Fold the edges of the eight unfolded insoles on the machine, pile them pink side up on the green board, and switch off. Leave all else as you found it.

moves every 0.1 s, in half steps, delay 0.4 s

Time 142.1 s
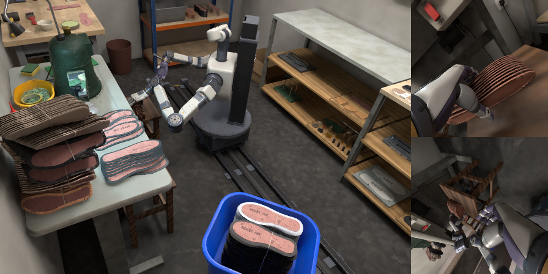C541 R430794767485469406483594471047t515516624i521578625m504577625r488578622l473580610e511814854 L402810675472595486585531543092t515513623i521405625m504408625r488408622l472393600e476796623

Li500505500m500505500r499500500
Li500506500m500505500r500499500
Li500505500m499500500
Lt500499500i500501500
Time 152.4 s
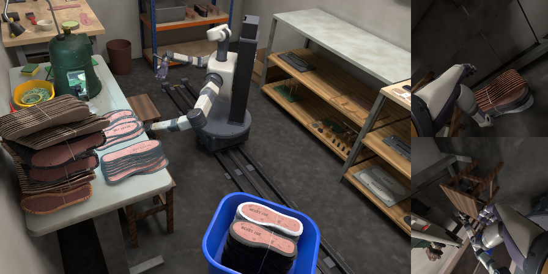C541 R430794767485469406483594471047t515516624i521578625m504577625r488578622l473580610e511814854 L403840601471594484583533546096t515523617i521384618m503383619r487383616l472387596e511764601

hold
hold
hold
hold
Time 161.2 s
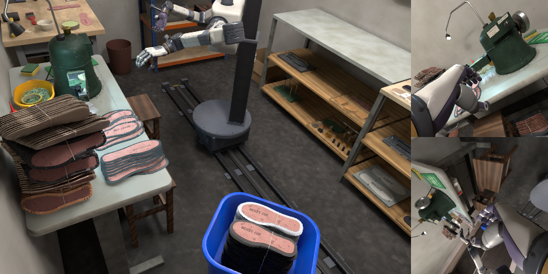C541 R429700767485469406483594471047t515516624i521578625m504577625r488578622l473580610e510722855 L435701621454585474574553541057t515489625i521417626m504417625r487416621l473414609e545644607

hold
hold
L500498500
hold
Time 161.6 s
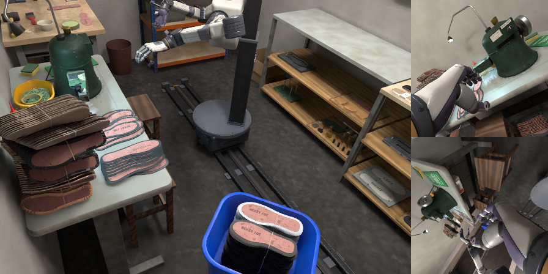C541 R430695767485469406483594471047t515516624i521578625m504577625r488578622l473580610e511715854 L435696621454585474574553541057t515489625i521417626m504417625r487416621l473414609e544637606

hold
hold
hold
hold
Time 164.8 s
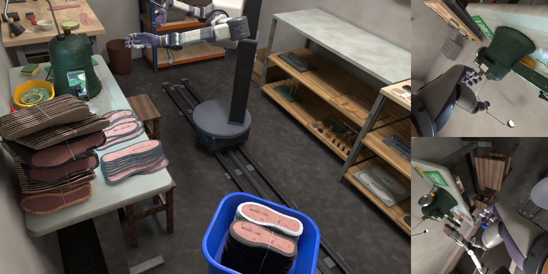C541 R430694767485469406483594471047t515516624i521578625m504577625r488578622l473580610e511714854 L422670613418476448557457430057t515489625i521417626m504417625r487416621l473414609e550640607

L509532493371530487500e510508501
L512540485372530485500e510506501
L517550476375530482500e510506501
L521556465378530481500e510504501
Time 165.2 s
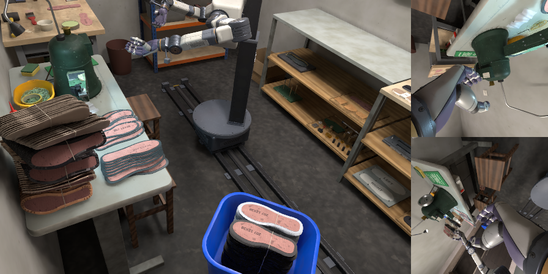C541 R430694767485469406483594471047t515516624i521578625m504577625r488578622l473580610e511714854 L422670615411456491545415472057t515489625i521417626m504417625r487416621l473414609e552641607

L525560458383530478500e510504501
L528558450390530476500e510504501
L533558442393528471500e510506501
L535554436400528470500e510508501
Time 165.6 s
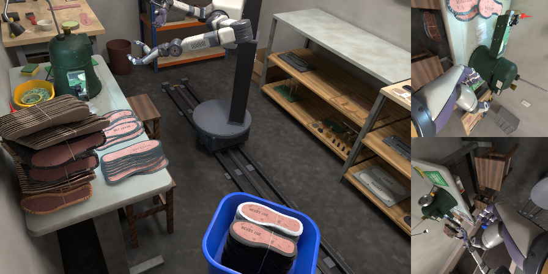C541 R430694767485469406483594471047t515516624i521578625m504577625r488578622l473580610e511714854 L424679614411481542538417542057t515489625i521417626m504417625r487416621l473414609e554643607

L537550430407526468500e508508501
L538546428412526467500e506508500
L538536428420522468500e508508501
L538530428426520468500e508508501
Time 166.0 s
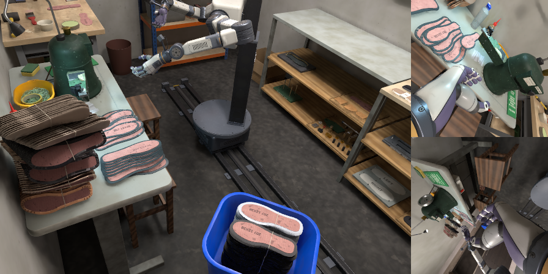C541 R430694767485469406483594471047t515516624i521578625m504577625r488578622l473580610e511714854 L431695604425542552542469585057t515489625i521417626m504417625r487416621l473414609e556644607

L537524430435518469500e508508501
L535518436443514470500e506506500
L533514442450512472500e502502501
L530508451458510475500e504502501
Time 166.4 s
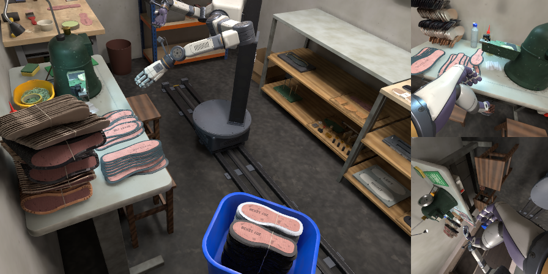C541 R430694767485469406483594471047t515516624i521578625m504577625r488578622l473580610e511714854 L439705588447580526555509583057t515489625i521417626m504417625r487416621l473414609e558646607

L525506460465508479500e502502501
L519502469472506484500e504506499
L515502476481504487500e504506499
L510502484490502492500e500502500
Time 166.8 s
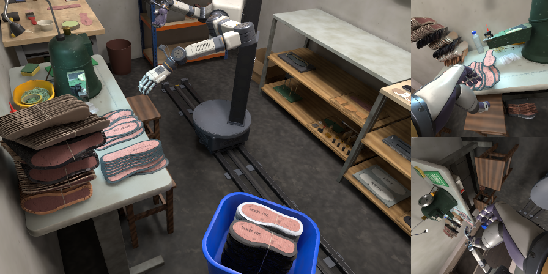C541 R430694767485469406483594471047t515516624i521578625m504577625r488578622l473580610e511714854 L446709576464593500565526571057t515489625i521417626m504417625r487416621l473414609e558646607

L503500492495502496500
hold
hold
hold
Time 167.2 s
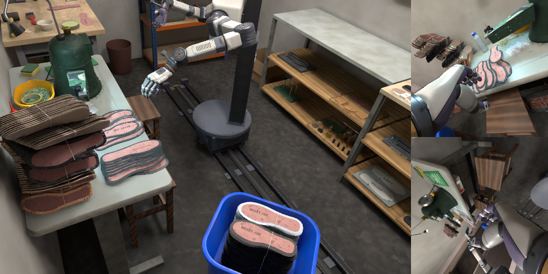C541 R430694767485469406483594471047t515516624i521578625m504577625r488578622l473580610e511714854 L451709568475595482572531562057t515489625i521417626m504417625r487416621l473414609e559647607

hold
hold
hold
hold
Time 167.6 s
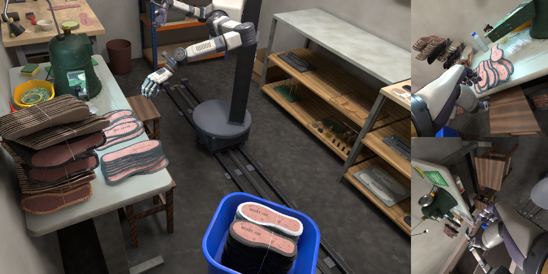C541 R430694767485469406483594471047t515516624i521578625m504577625r488578622l473580610e511714854 L451709567476595480573531561057t515489625i521417626m504417625r487416621l473414609e559647607

hold
hold
hold
hold
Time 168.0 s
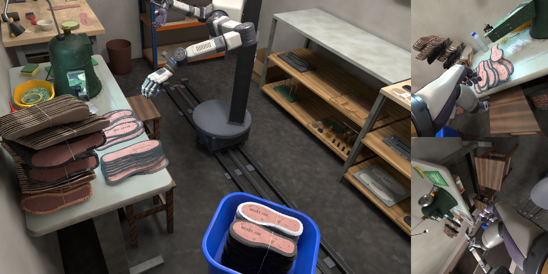C541 R430694767485469406483594471047t515516624i521578625m504577625r488578622l473580610e511714854 L451709567476595480573531561057t515489625i521417626m504417625r487416621l473414609e559647607

B499501500
B496505498
B491512496
B485519493
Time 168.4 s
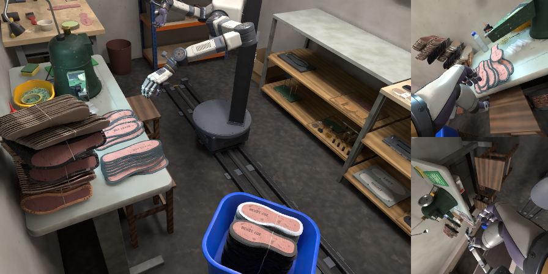C541 R430694767485469406483594471047t515516624i521578625m504577625r488578622l473580610e511714854 L451709567476595480573531561057t515489625i521417626m504417625r487416621l473414609e559647607

B479525491
B474531488
B470536487
L500502500 B465541485
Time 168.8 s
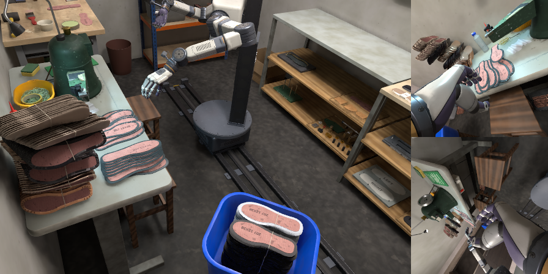C541 R431694765484469406483594471047t515516624i521578625m504577625r488578622l473580610e515714850 L451709565476595480574531560057t515489625i521417626m504417625r487416621l473414609e560647602

B461543484
B457547482
B454550481
B452551480
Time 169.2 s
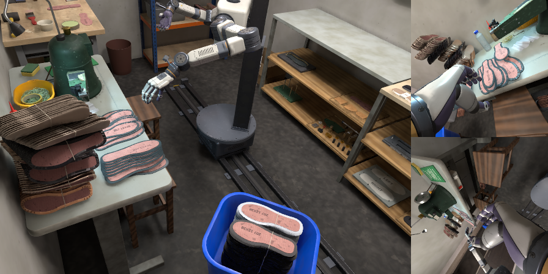C541 R441694753481469407482594472047t515516624i521578625m504577625r488578622l473580610e528714834 L454709553476595481576531558057t515489625i521417626m504417625r487416621l473414609e564647585

B451550480
B449551479
B448550479
B448548480
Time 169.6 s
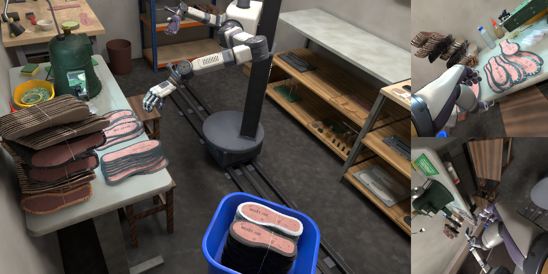C541 R455694738476469408481594473047t515516624i521578625m504577625r488578622l473580610e543714817 L458709537475595482578531554057t515489625i521417626m504417625r487416621l473414609e569647567

B450546481
B452543482
B455538483
B459534485
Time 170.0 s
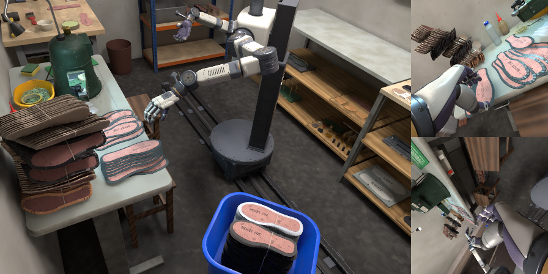C541 R472694718471469410479594474047t515516624i521578625m504577625r488578622l473580610e565714793 L463710518474595484581531549057t515489625i521417626m504417625r487416621l473414609e575647541

B463530486
B468525488
B474520490
B480515493
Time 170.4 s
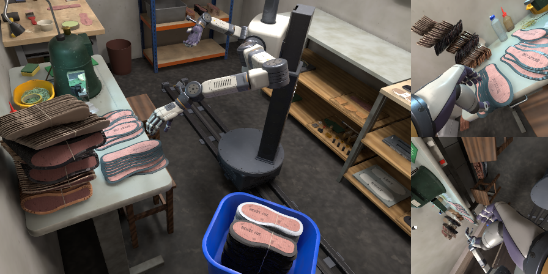C541 R488694700466469411478594475047t515516624i521578625m504577625r488578622l473580610e585714769 L468710500473595486584531545057t515489625i521417626m504417625r487416621l473414609e581647518

B487510496
B493505498
hold
hold
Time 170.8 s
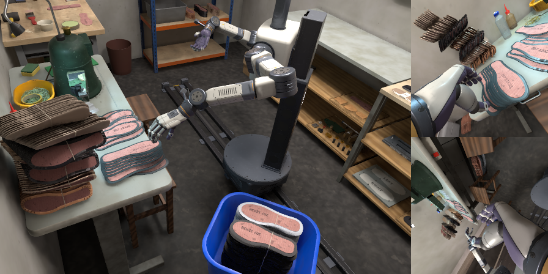C541 R499694687462469413477594476047t515516624i521578625m504577625r488578622l473580610e600714752 L472710489472595487586531541057t515489625i521417626m504417625r487416621l473414609e586647501

hold
hold
hold
hold
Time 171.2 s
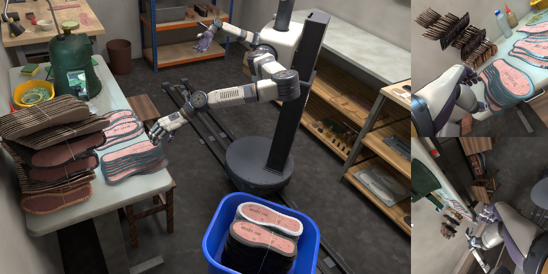C541 R501694686462469413477594476047t515516624i521578625m504577625r488578622l473580610e601714750 L473710487472595487586531541057t515489625i521417626m504417625r487416621l473414609e586647499

hold
hold
hold
hold
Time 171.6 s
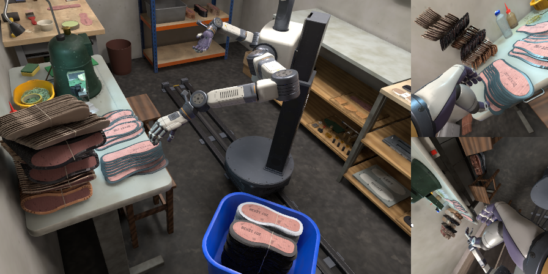C541 R501694686462469413477594476047t515516624i521578625m504577625r488578622l473580610e601714750 L473710487472595487586531541057t515489625i521417626m504417625r487416621l473414609e587647499

hold
hold
hold
hold
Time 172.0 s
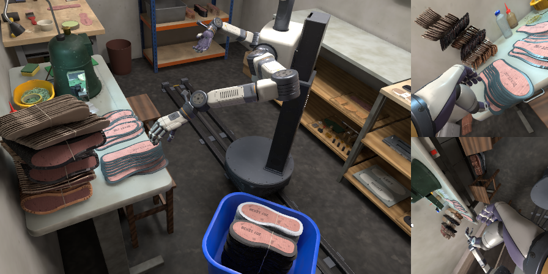C541 R501694686462469413477594476047t515516624i521578625m504577625r488578622l473580610e601714750 L472710487472595487586531541057t515489625i521417626m504417625r487416621l473414609e587647499

hold
hold
hold
hold
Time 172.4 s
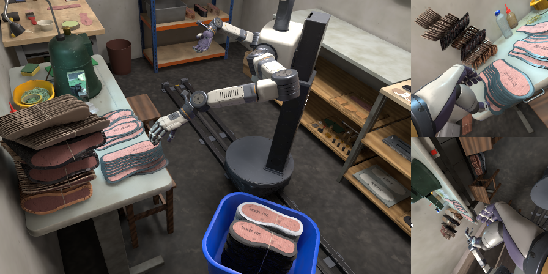C541 R501694686462469413477594476047t515516624i521578625m504577625r488578622l473580610e601714750 L472710487472595487586531541057t515489625i521417626m504417625r487416621l473414609e587647499

hold
hold
hold
hold
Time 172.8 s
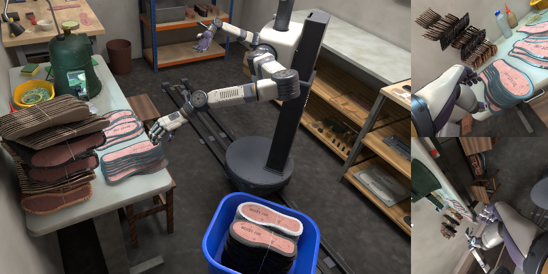C541 R501694686462469413477594476047t515516624i521578625m504577625r488578622l473580610e601714750 L472710487472595487586531541057t515489625i521417626m504417625r487416621l473414609e587647499

hold
hold
hold
hold
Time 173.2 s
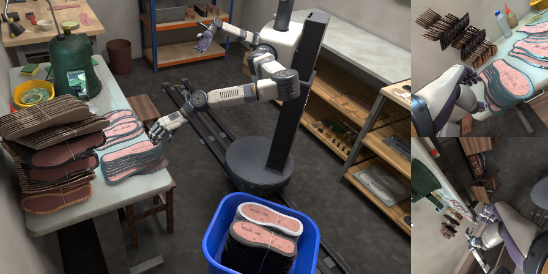C541 R501694686462469413477594476047t515516624i521578625m504577625r488578622l473580610e601714750 L473710487472595487586531541057t515489625i521417626m504417625r487416621l473414609e587647499

hold
hold
hold
hold
